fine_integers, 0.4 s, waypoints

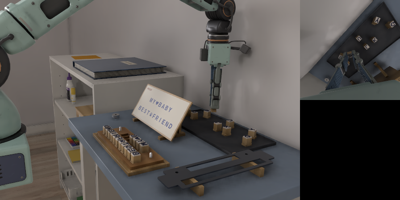R 667 57 76, 0 0 -100, -50 -87 0, 17. Base. Camera 59 -674 333, 44 86 -26, 89 -46 0
66697,5717,7551,30320,-8126,13,1716,0,0,0

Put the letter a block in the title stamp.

60261,4951,14036,31427,302,-25,933,-6,-24,-1
